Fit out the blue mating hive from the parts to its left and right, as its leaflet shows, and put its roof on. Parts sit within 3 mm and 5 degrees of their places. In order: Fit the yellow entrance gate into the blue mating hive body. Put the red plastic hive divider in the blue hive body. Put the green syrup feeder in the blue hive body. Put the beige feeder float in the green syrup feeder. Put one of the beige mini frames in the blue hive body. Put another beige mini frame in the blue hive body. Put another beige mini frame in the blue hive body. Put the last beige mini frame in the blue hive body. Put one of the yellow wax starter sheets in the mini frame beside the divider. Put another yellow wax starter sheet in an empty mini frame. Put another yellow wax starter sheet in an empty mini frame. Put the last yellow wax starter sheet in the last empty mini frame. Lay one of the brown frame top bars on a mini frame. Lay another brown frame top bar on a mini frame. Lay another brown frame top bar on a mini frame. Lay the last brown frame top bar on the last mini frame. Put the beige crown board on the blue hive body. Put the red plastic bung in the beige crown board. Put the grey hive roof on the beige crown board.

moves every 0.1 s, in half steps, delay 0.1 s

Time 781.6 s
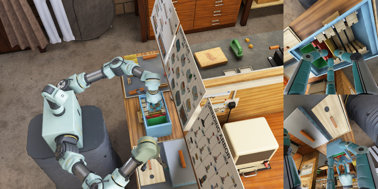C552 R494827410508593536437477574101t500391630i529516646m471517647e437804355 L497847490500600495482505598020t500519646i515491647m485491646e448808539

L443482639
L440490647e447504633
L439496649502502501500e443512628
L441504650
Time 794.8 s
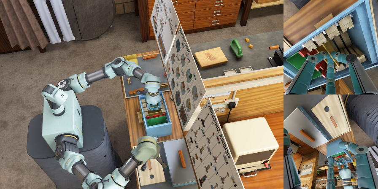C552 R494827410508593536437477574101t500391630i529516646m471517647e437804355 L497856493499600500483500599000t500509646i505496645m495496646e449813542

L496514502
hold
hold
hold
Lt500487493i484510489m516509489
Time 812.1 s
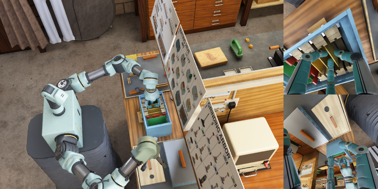C552 R494827410508593536437477574101t500391630i529516646m471517647e437804355 L495859501501600497482503598020t500519646i514491646m484491646e448818552

L493454507i504499501
L489436517i502500501
L482428538500502500500
L472428565500506500500i499500500
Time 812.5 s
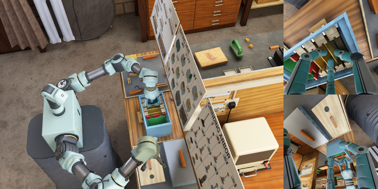C552 R494827410508593536437477574101t500391630i529516646m471517647e437804355 L495854502501600497482503598023t500519646i517490647m484491646e447815552

L463440597500514500500
L454458623500522500500
L447478640500530500500
L445494648500538500500
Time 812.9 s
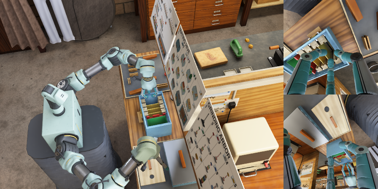C552 R494827410508593536437477574101t500391630i529516646m471517647e437804355 L491844514501600497488503599022t500519646i517490647m484491646e441808561

L443504649503544499500
L445508650503548499500
L446512649503552499500
L447514647502552501500
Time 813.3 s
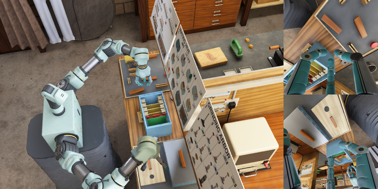C552 R494827410508593536437477574101t500391630i529516646m471517647e437804355 L483844536501600498509502600022t500519646i517490647m484491646e429807579

L448516645502554501500
L449516644502554501500
L449516644503554499500
L450516646503554499500
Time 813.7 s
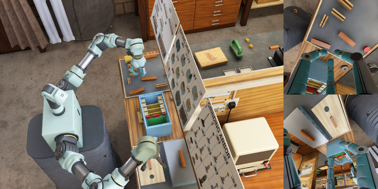C552 R494827410508593536437477574101t500391630i529516646m471517647e437804355 L476847559500600498536502593022t500519646i517490647m484491646e416808592

L449518648503552499500
L450520651503550499500
L451522649503546499500
L451524649503542499500
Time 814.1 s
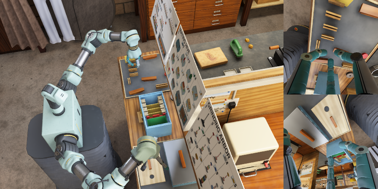C552 R494827410508593536437477574101t500391630i529516646m471517647e437804355 L469850581500600499560501580022t500519646i517490647m484491646e403810601

L451526645502536501500
L454532640502526501500
L460534620502516501500
L470536590
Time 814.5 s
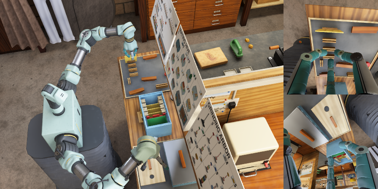C552 R494827410508593536437477574101t500391630i529516646m471517647e437804355 L462854604500600499575500566022t500519646i517490647m484491646e393812607

L480528556
hold
L493506510
hold
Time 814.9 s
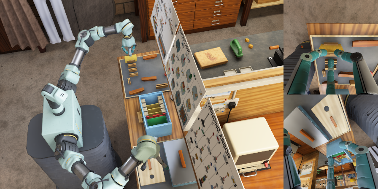C552 R494827410508593536437477574101t500391630i529516646m471517647e437804355 L458859616500600500577500564022t500519646i517490647m484491646e389815609

hold
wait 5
L501496496
hold
hold
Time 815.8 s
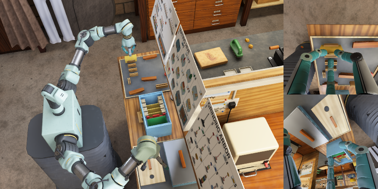C552 R494827410508593536437477574101t500391630i529516646m471517647e437804355 L458859616500600500577500564022t500519646i517490647m484491646e389816609

hold
hold
L498508496500502500500
L497520493
L497530493
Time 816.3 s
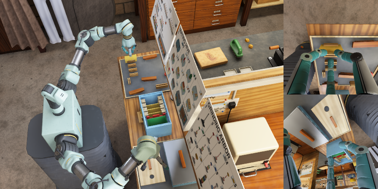C552 R494827410508593536437477574101t500391630i529516646m471517647e437804355 L458860615500600500577500564022t500519646i517490647m484491646e389816609

L498530496
L497522498501500498500
hold
hold
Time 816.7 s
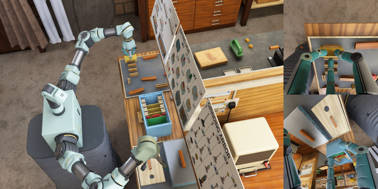C552 R494827410508593536437477574101t500391630i529516646m471517647e437804355 L458865615500600500578500563022t500519646i517490647m484491646e389818610

L498498499
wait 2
Lt500495500i495503500m504502500
hold
Lt500495500i495503500
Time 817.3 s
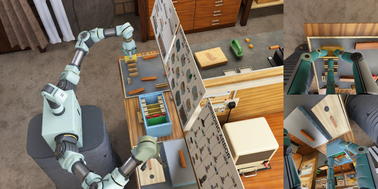C552 R494827410508593536437477574101t500391630i529516646m471517647e437804355 L458865615500600501578499563021t500519646i516490647m484491646e388819610

Lt500495500i495503499m504502500
Lt500495500i495503499m504502500
Lt500495500i495503500m504502500
Lt500495500i500501500m504503500
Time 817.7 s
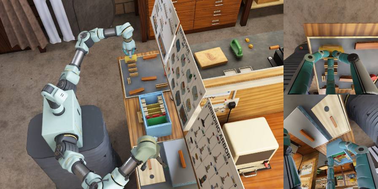C552 R494827410508593536437477574101t500391630i529516646m471517647e437804355 L458865615500600501578499563009t500512647i510494647m489493646e388819610

Lt500495500i501499500m500501500
Lt500494500
Lt500490494i487507492m512507492
Lt500482488i475514483m524514483
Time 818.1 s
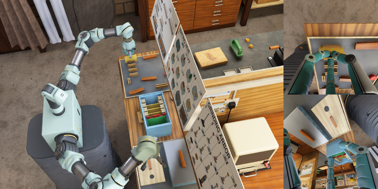C552 R494827410508593536437477574101t500391630i529516646m471517647e437804355 L458865615500600501578499563005t500509648i510494647m490494647e388819610

Lt500475481i468518474m532519473
L497488498t500481487i477513483m525515481
L497476498t500483489i480511486m522513484
L500460493
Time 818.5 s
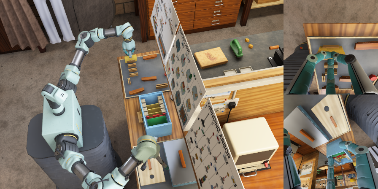C552 R494827410508593536437477574101t500391630i529516646m471517647e437804355 L458865615500600500578499563000t500507646i505498644m492495646e388819610

L503448485t500483489
L508440465
L517434437i480510485
L526434409
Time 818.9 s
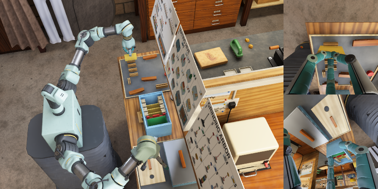C552 R494827410508593536437477574101t500391630i529516646m471517647e437804355 L459859613500600500578499563000t500507646i505498645m492495646e389815609

L531436386
L535442373
L538446368
L540450366
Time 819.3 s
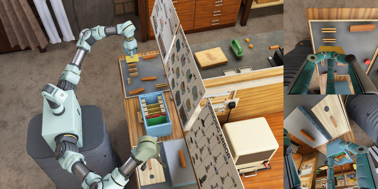C552 R494827410508593536437477574101t500391630i529516646m471517647e437804355 L463849599501600501578499563000t500507646i505498644m492495646e395809605

L541454364
L541456364499498502500
L541458364
L542458363
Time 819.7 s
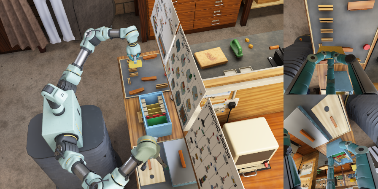C552 R494827410508593536437477574101t500391630i529516646m471517647e437804355 L470842578500600501577499563000t500507646i505498644m492495646e405804598

L543460364498498499500
L543464364
L545466365
L545466365e580484406
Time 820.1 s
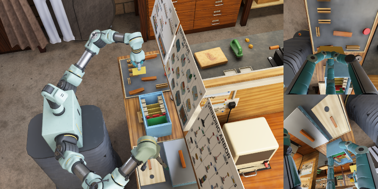C552 R494827410508593536437477574101t500391630i529516646m471517647e437804355 L476836557500600501577500564000t500507646i505498644m492495646e416799587

L548468364498498499500e579484396
L548472364
L549476362
L546484367
